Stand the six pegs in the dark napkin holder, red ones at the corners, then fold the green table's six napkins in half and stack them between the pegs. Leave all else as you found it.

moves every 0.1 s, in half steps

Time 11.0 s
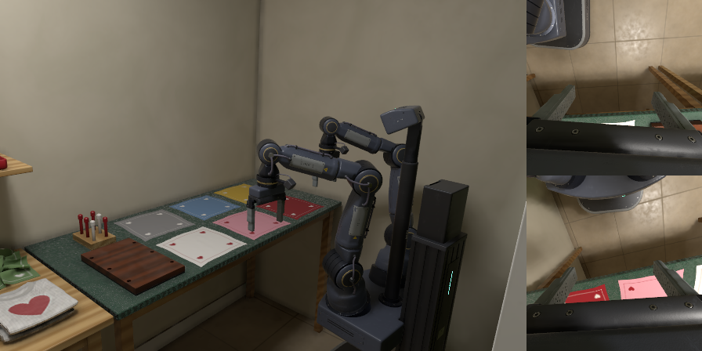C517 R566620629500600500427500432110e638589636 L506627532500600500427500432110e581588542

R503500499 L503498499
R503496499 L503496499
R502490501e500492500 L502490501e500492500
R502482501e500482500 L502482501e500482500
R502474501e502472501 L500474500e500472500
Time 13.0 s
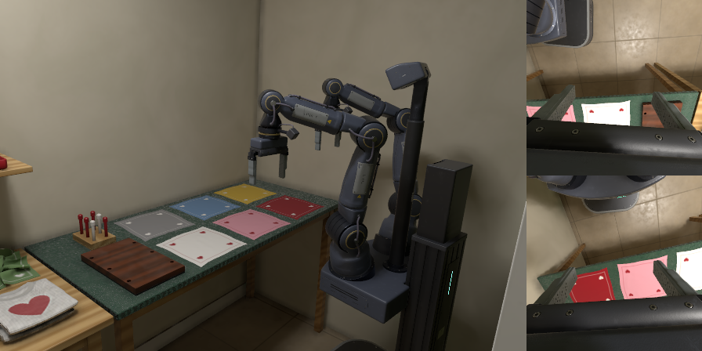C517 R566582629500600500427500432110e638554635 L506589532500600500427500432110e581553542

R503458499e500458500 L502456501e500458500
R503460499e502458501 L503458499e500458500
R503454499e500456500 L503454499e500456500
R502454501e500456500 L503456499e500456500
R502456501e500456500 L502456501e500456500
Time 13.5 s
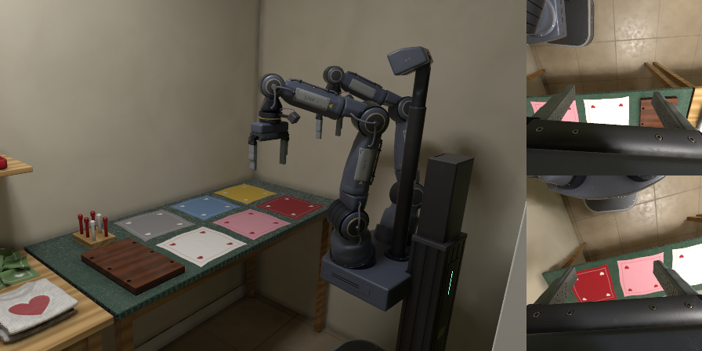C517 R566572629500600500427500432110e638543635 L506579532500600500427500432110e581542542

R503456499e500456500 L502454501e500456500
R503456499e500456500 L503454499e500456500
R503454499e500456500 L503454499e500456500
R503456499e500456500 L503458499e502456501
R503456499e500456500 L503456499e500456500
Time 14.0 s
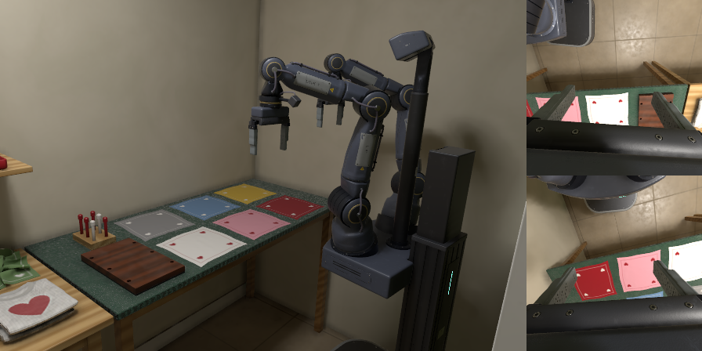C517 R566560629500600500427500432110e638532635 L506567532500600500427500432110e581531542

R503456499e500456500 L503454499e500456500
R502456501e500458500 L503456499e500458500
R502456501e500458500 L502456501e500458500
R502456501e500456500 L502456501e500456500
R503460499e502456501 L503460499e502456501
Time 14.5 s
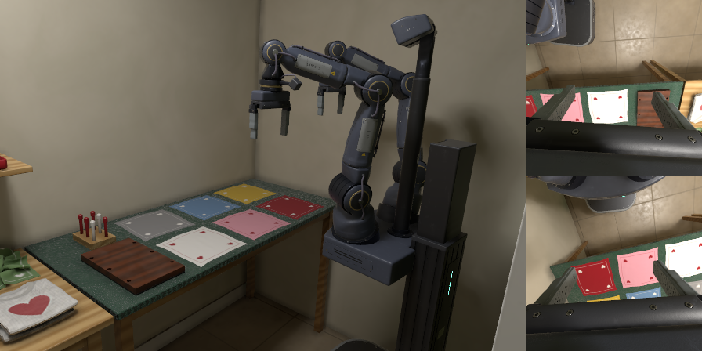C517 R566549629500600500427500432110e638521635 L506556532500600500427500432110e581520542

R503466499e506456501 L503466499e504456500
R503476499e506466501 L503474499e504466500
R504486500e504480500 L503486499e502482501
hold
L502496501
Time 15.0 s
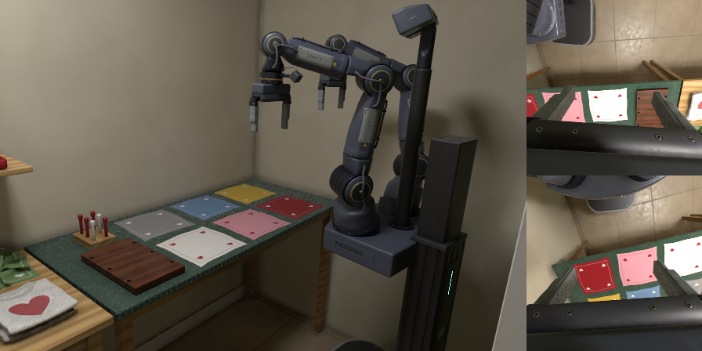C517 R566545629500600500427500432110e639514636 L506552532500600500427500432110e581513542

hold
hold
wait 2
B502505501
B506512502
B511520504
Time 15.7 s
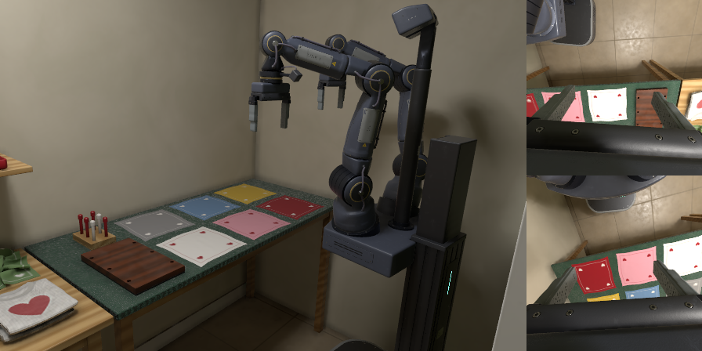C517 R564545629500600500427500432110e636514635 L505551532500600500427500432110e579513541

B514527505
B517534506
B521541508
L499500497 B524546509
B527553510
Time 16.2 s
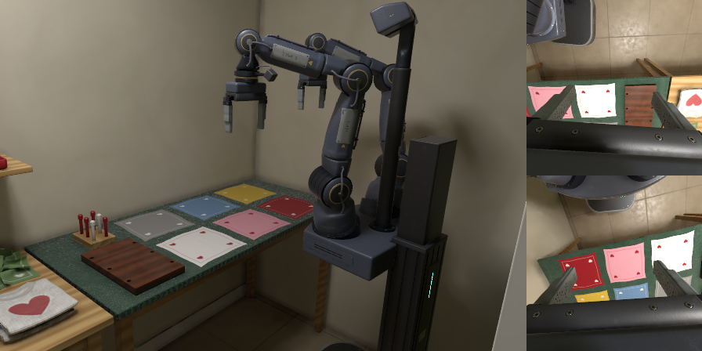C517 R543545622500600500428500430110e615514630 L486551523500600500429500430110e560513535

B529557511
B532562512
B533564512
B534567512
B533567513
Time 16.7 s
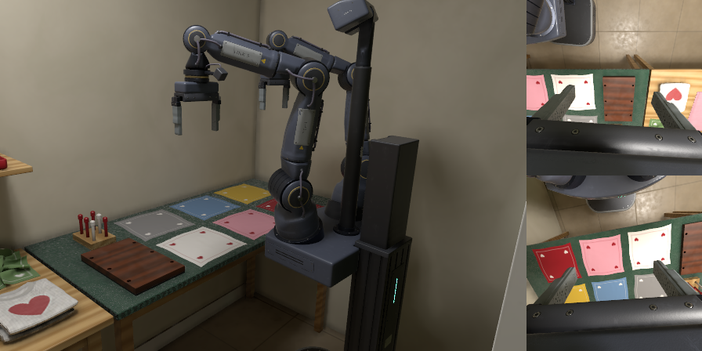C517 R507545608500600500431500427110e579514620 L454552508500600500431500427110e528513523

B534568513
B533565513
B533566512
B532564512
B531560511
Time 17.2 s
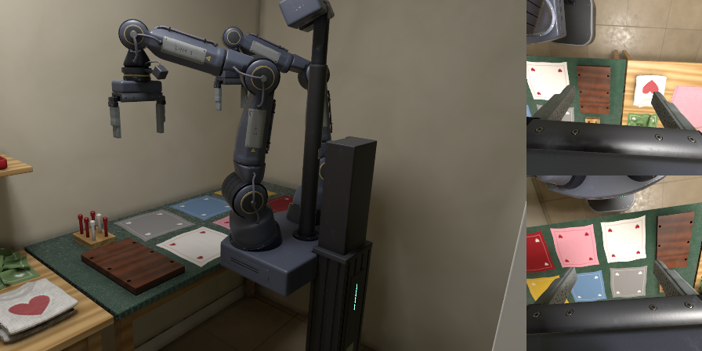C517 R469545592500600500435500424110e541514607 L421552489500600500435500424110e494513507

B528553511
B525550510
R506498501 B522545508
B519537507
B516530506
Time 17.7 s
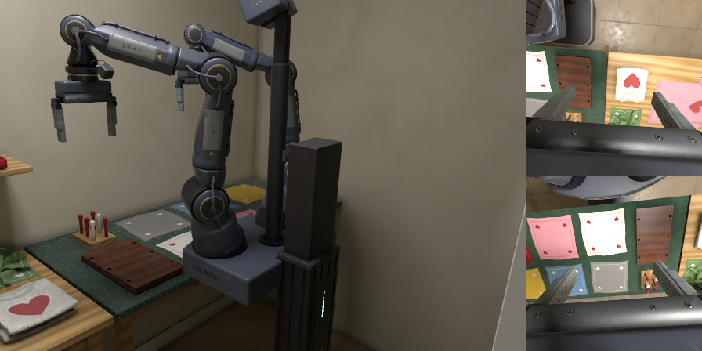C517 R444545580500600500437500422110e514514596 L399552476500600500437500422110e470513496

B512523505
B508515503
B504508501
hold
hold
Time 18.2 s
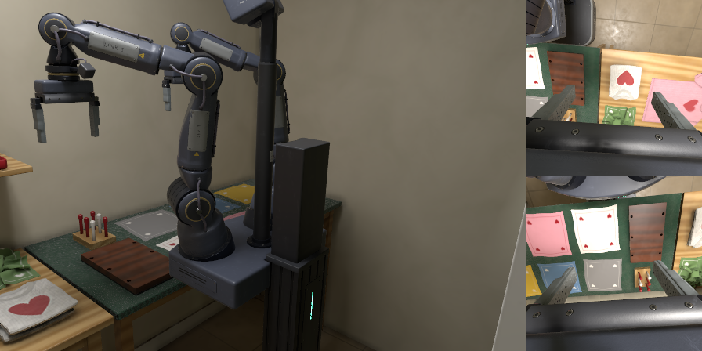C517 R435545576500600500438500422110e506514593 L391552471500600500438500422110e464513492

hold
hold
hold
hold
hold
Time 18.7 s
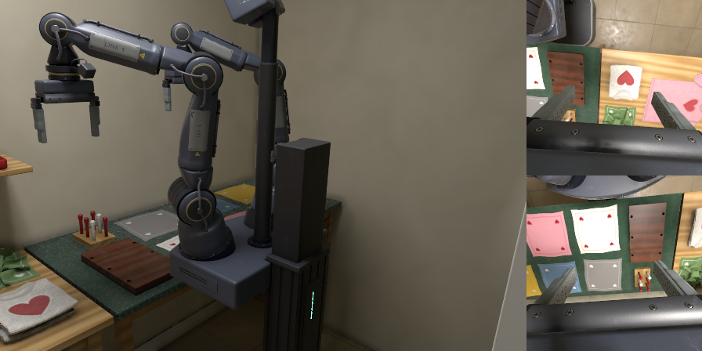C517 R435545576500600500438500422110e506514593 L391552471500600500438500422110e463513492

R507502504500496500460 L502508515500500500460
R512506507500490500460 L499520532500500500460
R519512514500484500460 L498534553500500500460
R524516517500480500500 L496544568
R529518522500478500460 L496552580
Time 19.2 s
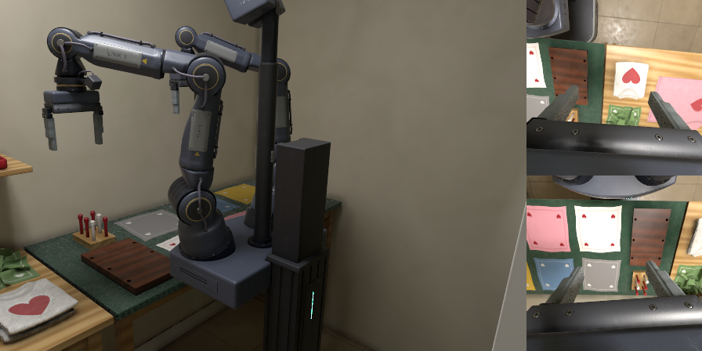C517 R438547579500600500448500415082e509514595 L390560482500600500438500422093e466513493

R530518523500474500460 L495558588502500501460
R530518523499474502470 L493558592502500501460
R531520522500474500500 L493560592500500500464e491498499
R531520522500474500500 L492560589e480498497
R531520522500472500500 L491562591
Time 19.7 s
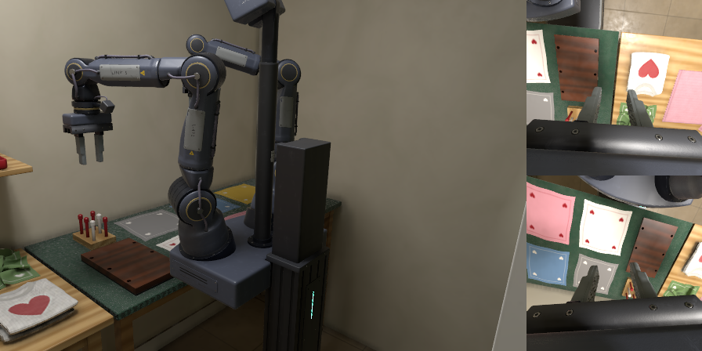C517 R445552584500600500467500406044e519514599 L387574503501600499438500421036e464513492

R530520523500472500500 L491560591
R530520523500474500500 L492560589
R530520523500474500500 L494560590
R530520523500474500500 L491560591
R531520522500472500500 L490562593
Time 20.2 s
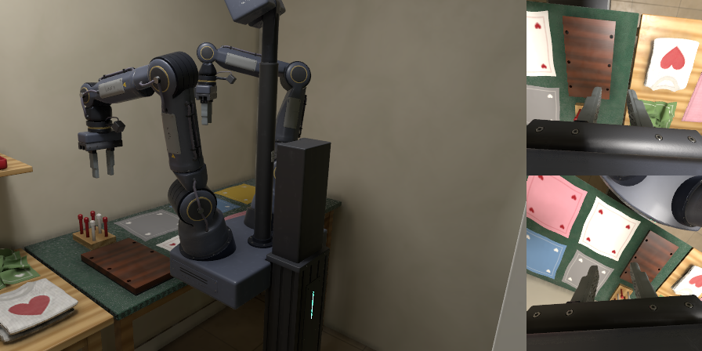C517 R452558590500600500490500400045e528515602 L385590527501600499438499421036e448514484

R531520522500472500500 L489560590e334556431
R530520521500472500500 L486558588
R529522522500472500500 L483558588502502501500
R530522523500470500500 L482560587
R530524523502470501500 L480558586
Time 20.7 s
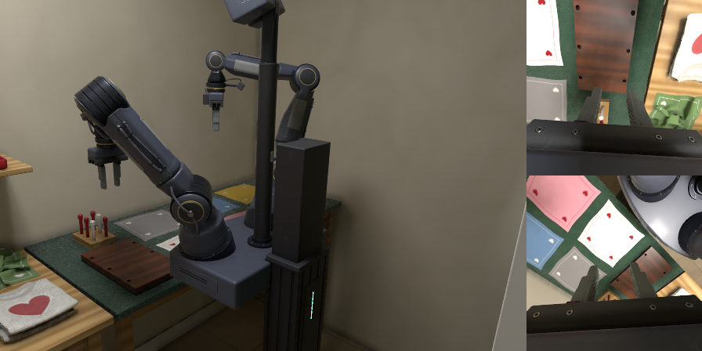C517 R459564596500600499516499401045e537517603 L381605549501600500437500422036e408530478

R531522522502468501500 L476556581
R532524520500466500500 L470556580
R530526521500464500500 L464556577e432558569
R529526522500464500500 L460556576e440560571
R530526521500462500500 L457556574e449560572
